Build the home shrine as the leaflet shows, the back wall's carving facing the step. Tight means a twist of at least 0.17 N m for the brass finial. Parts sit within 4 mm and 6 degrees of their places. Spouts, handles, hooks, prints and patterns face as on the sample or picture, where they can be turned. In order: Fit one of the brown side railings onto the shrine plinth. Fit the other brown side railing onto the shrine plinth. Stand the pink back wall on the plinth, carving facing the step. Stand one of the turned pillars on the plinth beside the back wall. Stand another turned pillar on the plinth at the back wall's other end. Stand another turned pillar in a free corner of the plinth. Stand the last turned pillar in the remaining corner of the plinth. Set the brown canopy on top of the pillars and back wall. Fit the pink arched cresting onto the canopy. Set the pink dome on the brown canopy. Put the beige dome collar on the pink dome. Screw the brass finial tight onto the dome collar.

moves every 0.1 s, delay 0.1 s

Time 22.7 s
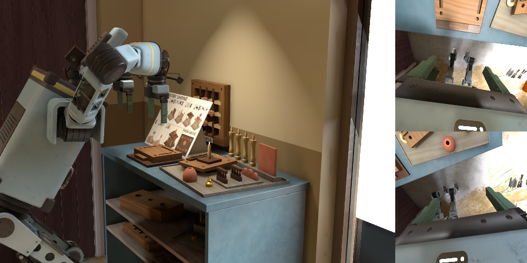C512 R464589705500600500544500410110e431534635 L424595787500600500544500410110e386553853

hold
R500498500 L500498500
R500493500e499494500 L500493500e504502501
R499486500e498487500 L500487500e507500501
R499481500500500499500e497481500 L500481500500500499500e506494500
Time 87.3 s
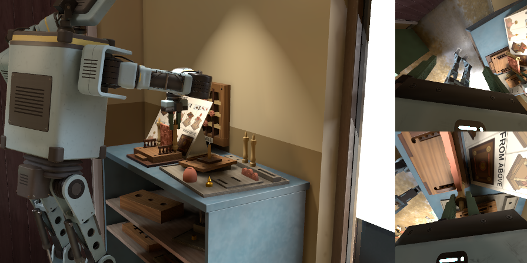C512 R476618805501600500585499552023e501562732 L364553855500600500599500483110e291526858

R500513498
R501515498
R501517498
R501518497
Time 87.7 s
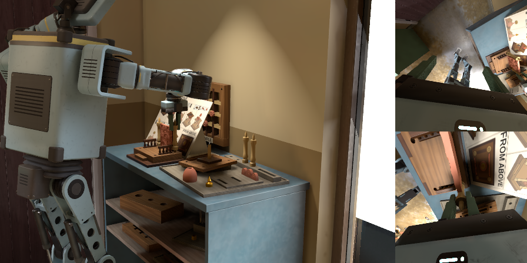C512 R476619805501600501585499552023e501562732 L364554855500600500599500483110e291526858

R500519497
R501520497
R501521497
R501520496
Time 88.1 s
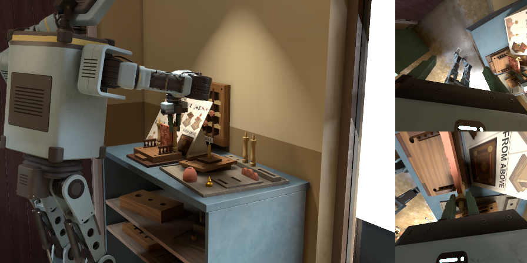C512 R476621805501600501585499552023e501563732 L364554855500600500599500483110e291526859

hold
R501516497
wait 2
R501519496
R501523495
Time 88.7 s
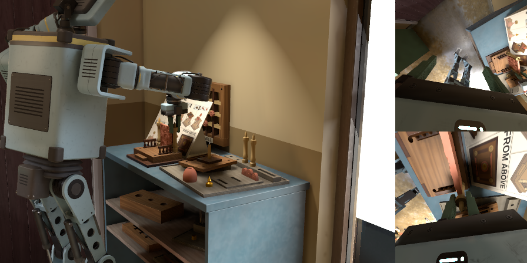C512 R476622805501600501585499552023e501564731 L364554855500600500599500483110e291526859

hold
hold
hold
hold
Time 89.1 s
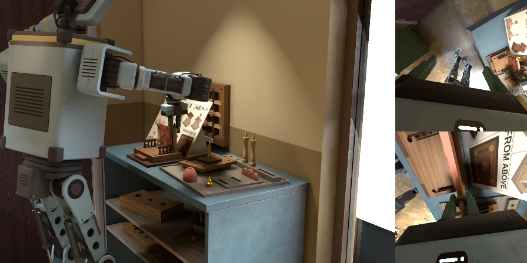C512 R476623805501600502585498552023e501564731 L364554855500600500599500483110e291526858

R501511498
R501504499e501497502
R501502499
R501502499499500500520
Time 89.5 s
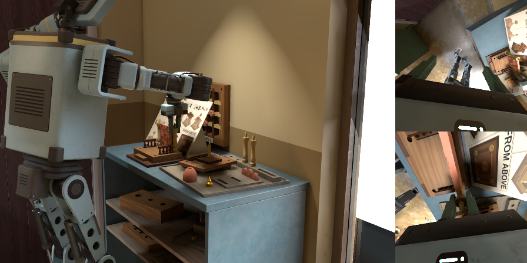C512 R476623805501600501585499552023e501564731 L364554855500600500599500483110e292526859

hold
hold
R500501500
hold
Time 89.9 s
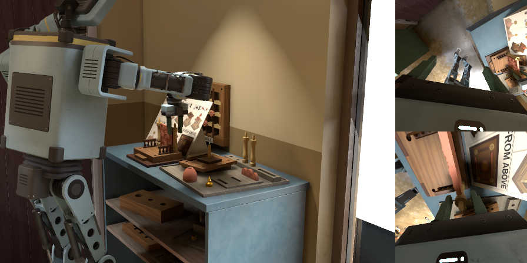C512 R476623804501600500585499552043e501563731 L364553855500600500599500483110e291526859

hold
hold
hold
R500502500
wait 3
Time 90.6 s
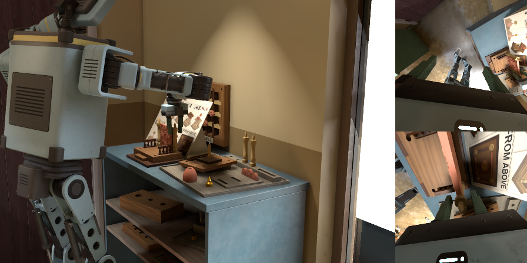C512 R476623805501600500585499552043e501563732 L364553855500600500599500483110e291526859

R500491499
R500480500
R500468500
R501462499500501501500
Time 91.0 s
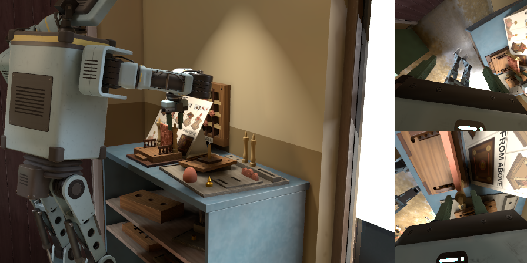C512 R476618805501600500585499552043e502561732 L364553855500600500599500483110e291526859

R511466496500504500500
R522475491500507500500
R534488486500510500500
R544496483500513501500
